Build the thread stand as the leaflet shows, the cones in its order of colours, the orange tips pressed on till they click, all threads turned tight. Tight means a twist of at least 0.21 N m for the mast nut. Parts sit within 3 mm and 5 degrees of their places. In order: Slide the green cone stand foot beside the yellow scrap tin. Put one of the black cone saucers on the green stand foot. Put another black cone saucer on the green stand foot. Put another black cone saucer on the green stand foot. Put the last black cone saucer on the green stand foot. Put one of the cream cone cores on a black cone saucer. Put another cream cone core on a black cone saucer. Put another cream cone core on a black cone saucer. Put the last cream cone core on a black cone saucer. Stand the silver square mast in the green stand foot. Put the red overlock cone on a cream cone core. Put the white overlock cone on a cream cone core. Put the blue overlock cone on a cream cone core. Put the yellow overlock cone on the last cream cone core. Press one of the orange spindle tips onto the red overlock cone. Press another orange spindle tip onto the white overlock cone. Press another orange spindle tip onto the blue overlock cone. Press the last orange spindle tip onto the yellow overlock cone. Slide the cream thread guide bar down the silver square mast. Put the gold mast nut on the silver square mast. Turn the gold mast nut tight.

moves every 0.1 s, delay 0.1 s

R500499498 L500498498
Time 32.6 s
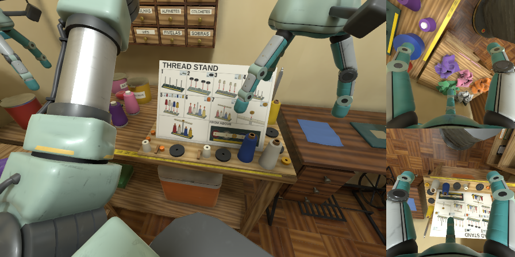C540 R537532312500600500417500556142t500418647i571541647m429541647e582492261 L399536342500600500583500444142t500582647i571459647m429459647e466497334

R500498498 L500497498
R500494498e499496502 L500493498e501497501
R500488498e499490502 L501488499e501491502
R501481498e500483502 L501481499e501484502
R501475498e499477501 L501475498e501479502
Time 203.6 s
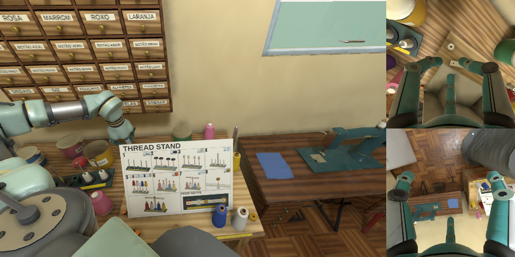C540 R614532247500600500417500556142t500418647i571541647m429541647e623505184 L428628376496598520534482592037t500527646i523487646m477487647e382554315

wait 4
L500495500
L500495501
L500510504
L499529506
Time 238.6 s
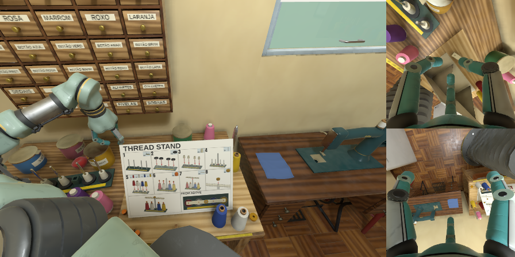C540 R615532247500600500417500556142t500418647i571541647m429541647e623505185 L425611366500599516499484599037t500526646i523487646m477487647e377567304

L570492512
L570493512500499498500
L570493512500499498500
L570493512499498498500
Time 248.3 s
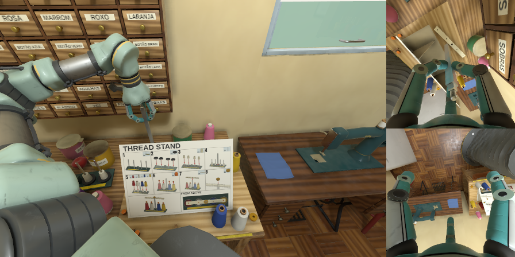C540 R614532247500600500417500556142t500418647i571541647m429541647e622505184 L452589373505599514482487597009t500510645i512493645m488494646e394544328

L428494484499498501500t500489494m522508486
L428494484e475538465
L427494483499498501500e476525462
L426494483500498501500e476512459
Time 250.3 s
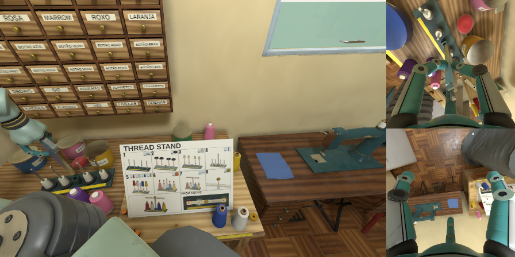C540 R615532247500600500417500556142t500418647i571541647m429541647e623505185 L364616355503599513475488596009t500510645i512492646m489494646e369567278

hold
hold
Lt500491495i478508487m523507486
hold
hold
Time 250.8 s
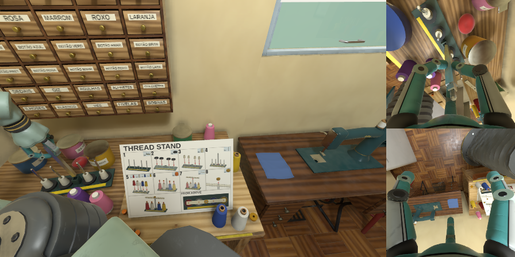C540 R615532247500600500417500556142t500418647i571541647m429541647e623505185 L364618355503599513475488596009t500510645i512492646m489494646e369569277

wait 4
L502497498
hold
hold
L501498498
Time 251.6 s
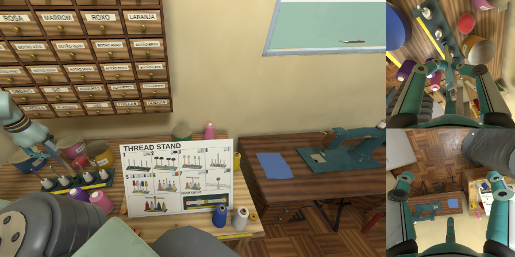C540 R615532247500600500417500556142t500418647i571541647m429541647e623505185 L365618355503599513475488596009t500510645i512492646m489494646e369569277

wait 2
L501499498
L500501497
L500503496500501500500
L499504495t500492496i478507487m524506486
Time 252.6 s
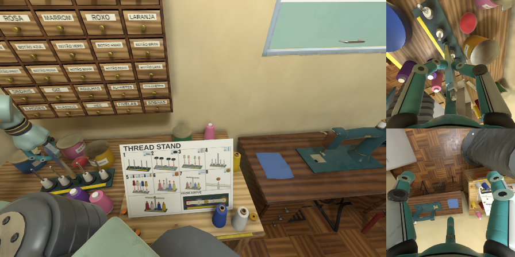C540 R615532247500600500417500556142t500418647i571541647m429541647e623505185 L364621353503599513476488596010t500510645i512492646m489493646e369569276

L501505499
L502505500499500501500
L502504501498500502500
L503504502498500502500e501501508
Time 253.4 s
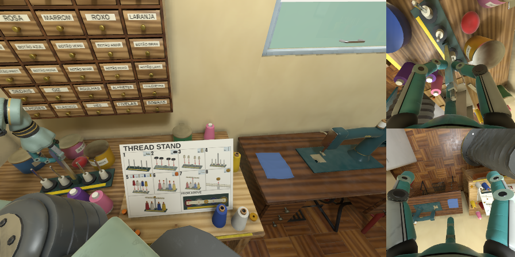C540 R615532247500600500417500556142t500418647i571541647m429541647e623505185 L365625355501599510477490597010t500510645i512492646m489493646e370571278

L501506499
L501505499
L500506498
L500506498
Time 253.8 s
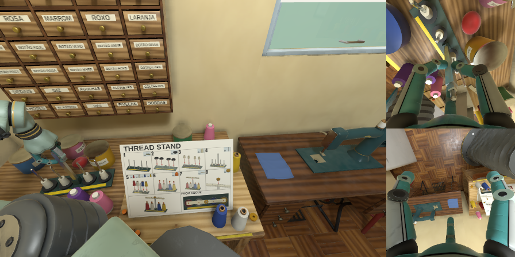C540 R615533247500600500417500556142t500418647i571541647m429541647e623505185 L365628355501600510477491597010t500510645i512492646m489493646e370572279

L500505498
hold
Lt500493496
hold
hold
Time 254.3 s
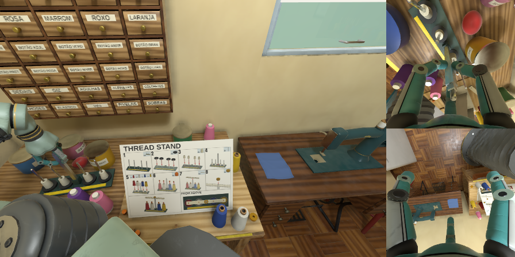C540 R615533247500600500417500556142t500418647i571541647m429541647e623505185 L365630355501600510477490597010t500510645i512492646m489493646e370573279

Lt500495498i484506491m519505490
Lt500498499i494502497m507502497
Lt500501500i501500500m499500500
Lt500502500i501499500m498499500
Lt500503500i502498500m497498500
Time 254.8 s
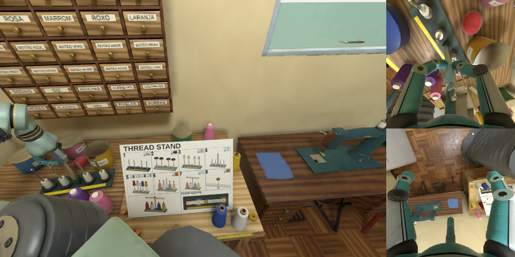C540 R615533247500600500417500556142t500418647i571541647m429541647e623505185 L365629355501600510477490597012t500512645i514492646m487493646e370573279

Lt500504500i503497500m497497500
Lt500514501i512493500m489493500
L500498499t500519501i515491501m485491500
Li512494501
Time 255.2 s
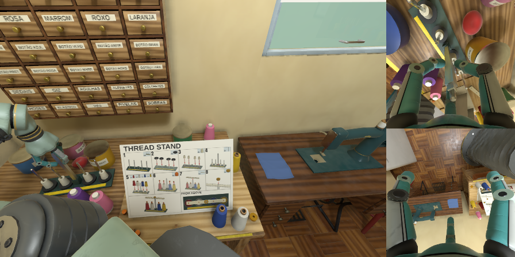C540 R615533247500600500417500556142t500418647i571541647m429541647e623505185 L365630355501600510477491597028t500520646i520488646m481489646e370573279

Lt500509500
Lt500504500i502499500
hold
hold
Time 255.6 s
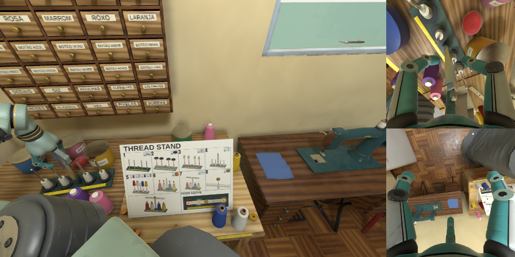C540 R615533247500600500417500556142t500418647i571541647m429541647e623505185 L365630355501600510477491597051t500533646i529483647m471483646e370573279

hold
L500496498
L500485498
L501472499
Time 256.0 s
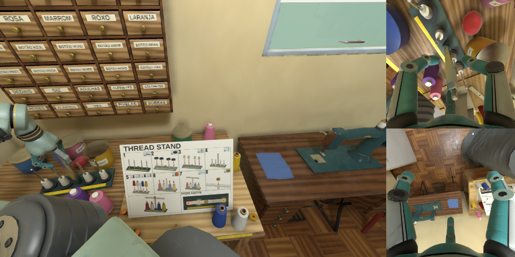C540 R615533247500600500417500556142t500418647i571541647m429541647e623505185 L365629355501600510477491597052t500534646i529483647m470483646e370573279

L501456499e497481503
L503444499
L511438500
L521438503
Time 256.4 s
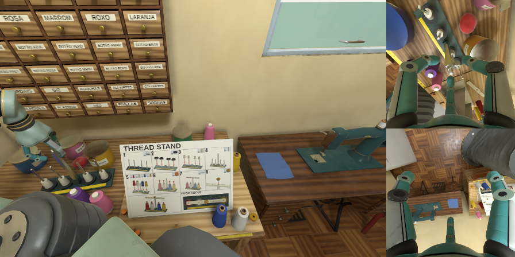C540 R615532247500600500417500556142t500418647i571541647m429541647e623505185 L365615355501599510477490597052t500534646i529483647m470483646e370567279

L537449506e501477515
L551465509499501500500e504487523
L562484510498501500500e506498526
L567498511
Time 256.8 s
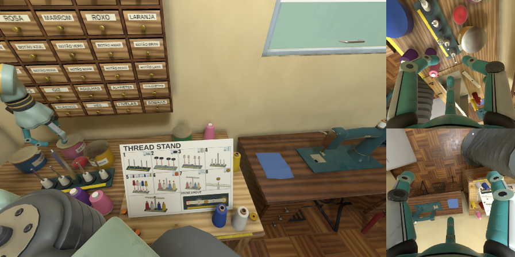C540 R615532247500600500417500556142t500418647i571541647m429541647e623505185 L378600357500600510477491597052t500534646i529483647m470483646e369559283

L568508511
L568512511499500499500
L568514510499501499500
L568514510499501500500
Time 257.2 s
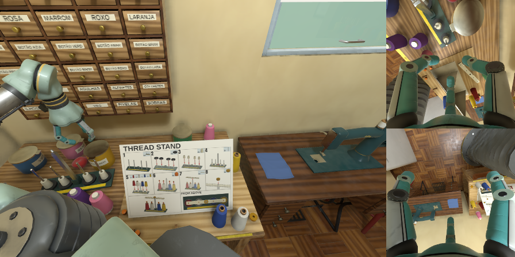C540 R615532247500600500417500556142t500418647i571541647m429541647e623505185 L400603361500600508478492597052t500534646i529483647m470483646e372560292

L568514510499501500500
L568514511
L568514511499501499500
L568514511
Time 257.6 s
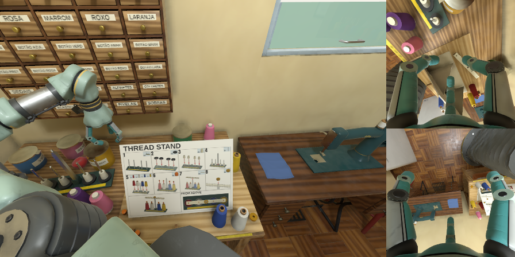C540 R615532247500600500417500556142t500418647i571541647m429541647e623505185 L422608366500600507479493597052t500534646i529483647m470483646e377559305

L568515510498501499500
L568515510
L568515511
L568514511499500500500e547486548
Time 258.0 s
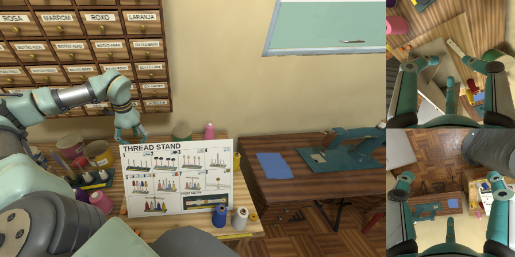C540 R614532247500600500417500556142t500418647i571541647m429541647e623505184 L444613369500600505480495598052t500534646i529483647m470483646e387555321

L568514511e550487546
L568514511499501500500
L567514511
L568515511499501499500
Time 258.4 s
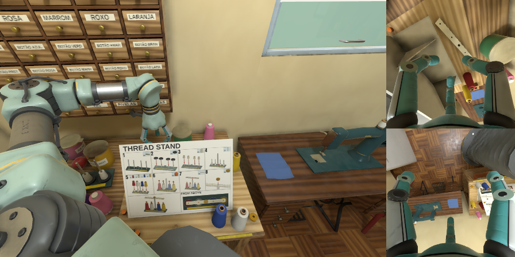C540 R614532247500600500417500556142t500418647i571541647m429541647e622505184 L466618374500600503480497598052t500534646i529483647m470483646e402550336

L568514511
L568515511499501499500
L568515510
L568515511
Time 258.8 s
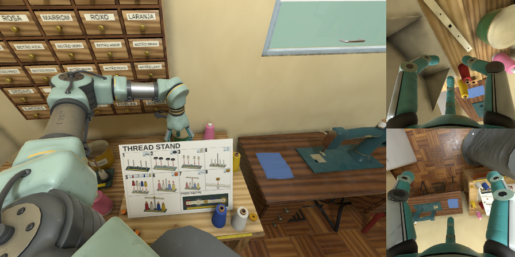C540 R614532247500600500417500556142t500418647i571541647m429541647e622505184 L488624378500600502481498598052t500534646i529483647m470483646e422550348

L567515511499500500500
L566514511
L561514509499501500500
L553515508
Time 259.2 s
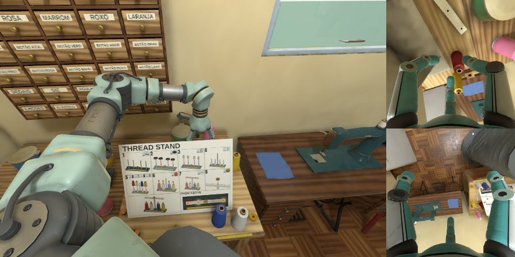C540 R614532247500600500417500556142t500418647i571541647m429541647e622505184 L510629382500600500481500598052t500534646i529483647m470483646e443554354

L537517505
L521518503
L508514501
hold
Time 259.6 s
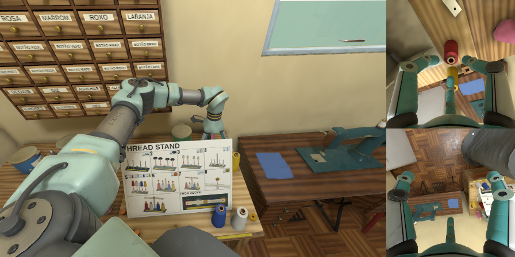C540 R614532246500600500417500556142t500418647i571541647m429541647e622505184 L521635384499600500482500598052t500534646i529483647m470483646e458558355

L499502499500500499500
hold
hold
hold
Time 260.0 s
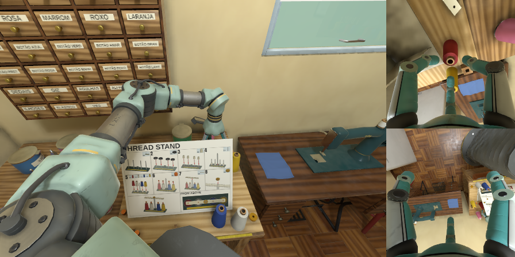C540 R614532246500600500417500556142t500418647i571541647m429541647e622505184 L522636384500600500482500598052t500534646i529483647m470483646e460559355

hold
hold
hold
L498499499
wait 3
L498503499
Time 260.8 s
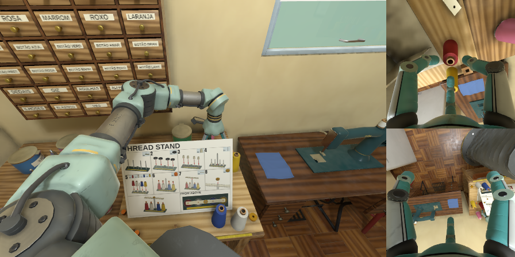C540 R614532247500600500417500556142t500418647i571541647m429541647e622505184 L522636384500600500482500598052t500534646i529483647m470483646e459559355

L498508499
L498514499
L499517499
L499518499
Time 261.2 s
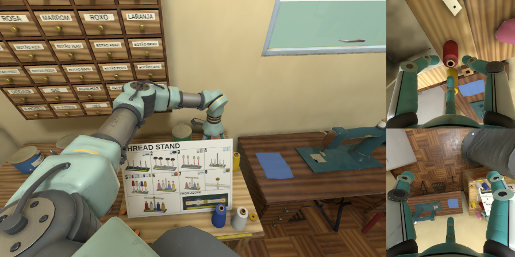C540 R614532247500600500417500556142t500418647i571541647m429541647e622505184 L522639384500600500482500598052t500534646i529483647m470483646e459561355

L499517499
L499514499
L499511499
hold
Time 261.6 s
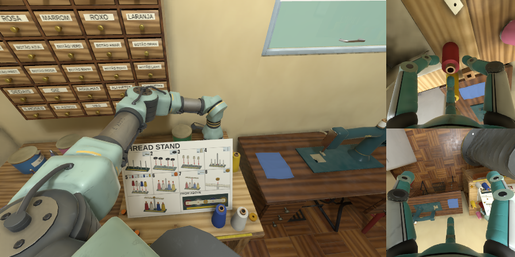C540 R614532247500600500417500556142t500418647i571541647m429541647e622505184 L522645384500600500482500598052t500534646i529483647m470483646e460564355

hold
hold
hold
Lt500496500i496502500m503502500
Lm504502500
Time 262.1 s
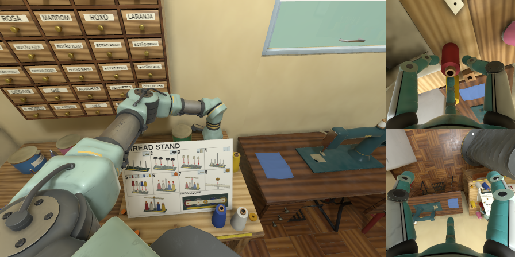C540 R614532247500600500417500556142t500418647i571541647m429541647e622505184 L522646384500600500482500598052t500534646i529483647m470483646e461565355

Lt500496500i496502500m504502500
Lt500496500i496502500m504502500
Lt500496500i496503500m504502500
Lt500496500i496503500m504502500
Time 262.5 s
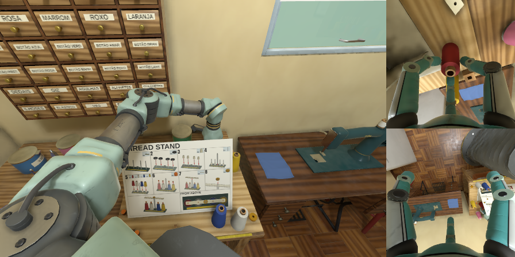C540 R614532247500600500417500556142t500418647i571541647m429541647e622505184 L522646384500600500482500598043t500529646i525485647m474485646e461565355

Lt500496500i496503500m504502500
Lt500496500i496502500m504502500
Lt500500501i499500500m501501500
Lt500495498i492504497m508505497
Lt500489495i485509492m515509492
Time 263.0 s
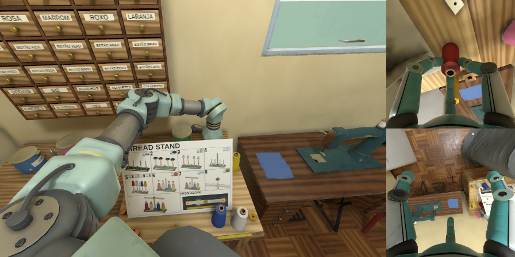C540 R614532247500600500417500556142t500418647i571541647m429541647e622505184 L522646384500600500482500598035t500526647i522488647m477487647e461565355

Lt500485493i480511490m520512490
L499499499i482511490m519511490
Li482510491
Lm518511491
Lt500489496i485508493m515509493
Lt500491496i488507494m512508494
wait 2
L498485499i488506495
L497471498
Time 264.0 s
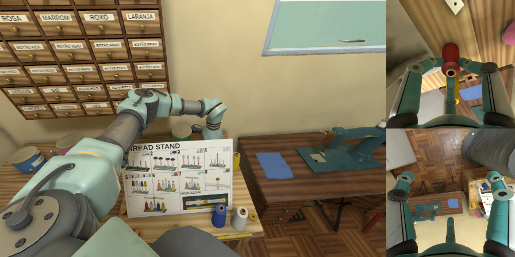C540 R614532247500600500417500556142t500418647i571541647m429541647e622505184 L522647384500600500482500598033t500525646i520489646m478488646e461565355

L490454497
Re501500504 L482445495e481464502
L468444493500500501500t500489496i486508494m515508494e467462499
L455448491t500487495i484509492m517509492
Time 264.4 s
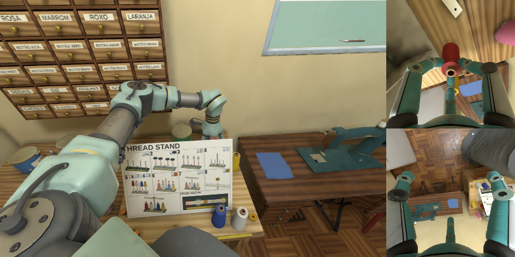C540 R614532246500600500417500556142t500418647i571541647m429541647e622505184 L519635383500600500482500598033t500525646i520489646m478488646e456558355

L442459488t500486494i482510491m518510491
L435468487
L431476486m518511491
L430479486
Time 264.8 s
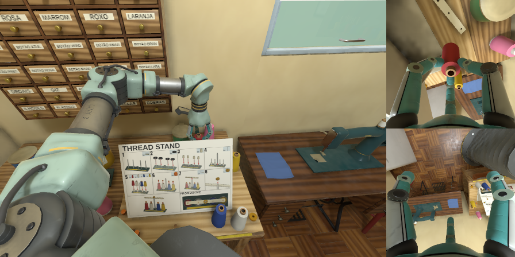C540 R614532246500600500417500556142t500418647i571541647m429541647e622505184 L503620380500600500482500598032t500524646i520489646m478487646e439548353

L430480486
L430480486
L430480485
L430480485
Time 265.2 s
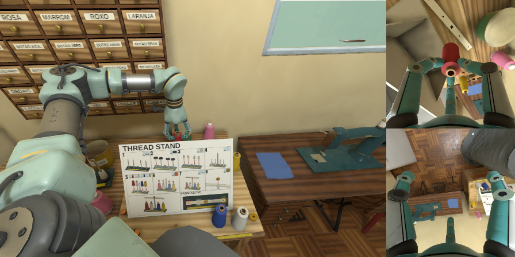C540 R614532247500600500417500556142t500418647i571541647m429541647e622505184 L481614376500600500482500598032t500524646i520489646m478487646e418546345

L430480485
L430480485
L430480485
L430480485
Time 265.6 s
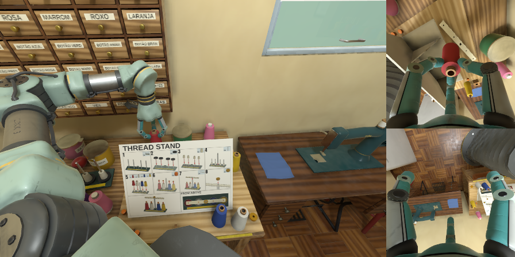C540 R614532247500600500417500556142t500418647i571541647m429541647e622505184 L458608372500600500482500598032t500524646i520489646m478487646e399548333

L430480486
L430480486
L431480485
L431480485
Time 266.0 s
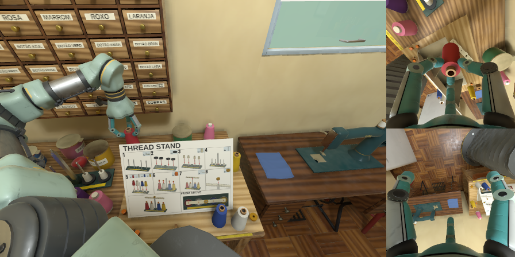C540 R614532247500600500417500556142t500418647i571541647m429541647e623505184 L435602368500600500482500598032t500524646i520489646m478487646e385555319

L430480485e478508464
L430480486e479496464
L430480486e480486463
Re501500502 L430479486e483478463
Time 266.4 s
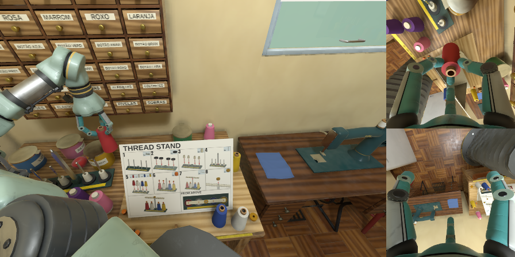C540 R615532247500600500417500556142t500418647i571541647m429541647e623505185 L413596363501600500482500598032t500524646i520489646m478487646e378559306

L430478485e486473464
L430478485e489467467
L430478485e492467471
L430479486
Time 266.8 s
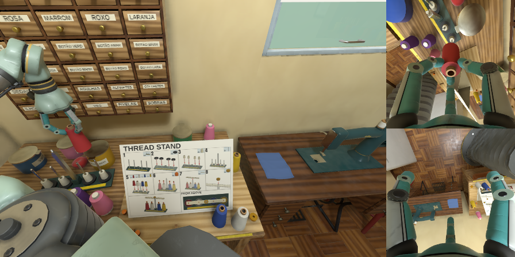C540 R615532247500600500417500556142t500418647i571541647m429541647e623505185 L390591359500600500482500598032t500524646i520489646m478487646e372552294

L430478486
L430479486
L430481485
L430485485
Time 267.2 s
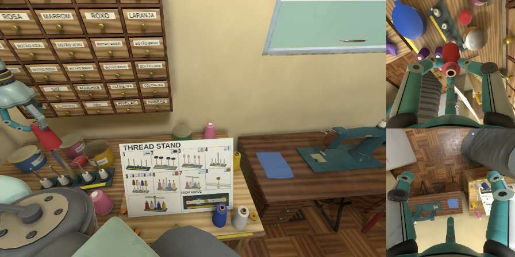C540 R615531247500600500417500556142t500418647i571541647m429541647e623504185 L367583355500600500482500598032t500524646i520489646m478487646e371542287

L433497485
L437513486e501505510
L450534488
L465551492
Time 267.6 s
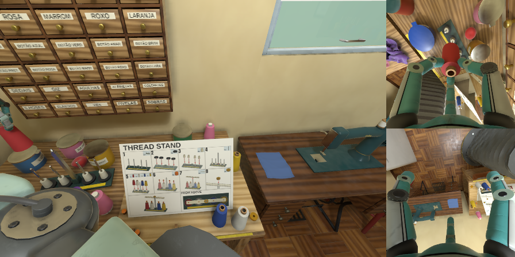C540 R615532247500600500417500556142t500418647i571541647m429541647e623505185 L342583350500600500482500598032t500524646i520489646m478487646e372540289

L481559495
L491557498
L498546499
L501534499
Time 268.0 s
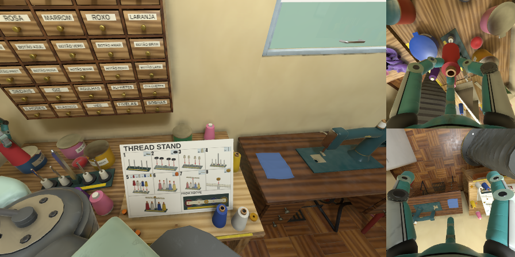C540 R615532247500600500417500556142t500418647i571541647m429541647e624505185 L335600349500600500482500598032t500524646i520489646m478487646e371548289

L501520498
hold
hold
hold
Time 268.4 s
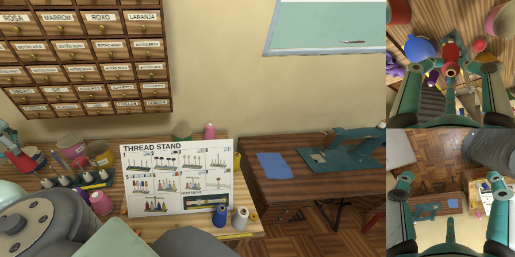C540 R615532247500600500417500556142t500418647i571541647m429541647e623505185 L335610349499600500482500598032t500524646i520489646m478487646e371553288

hold
hold
L501498499
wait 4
L502498498
hold
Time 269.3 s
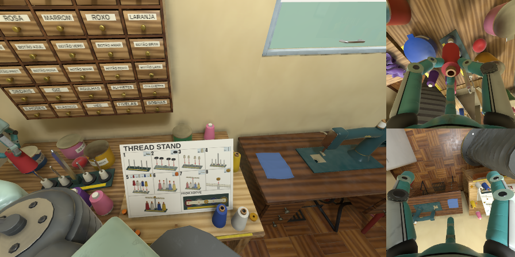C540 R615532247500600500417500556142t500418647i571541647m429541647e623505185 L335610349499600500482500598032t500524646i520489646m478487646e371553288

hold
hold
Li482509491m517512491
hold
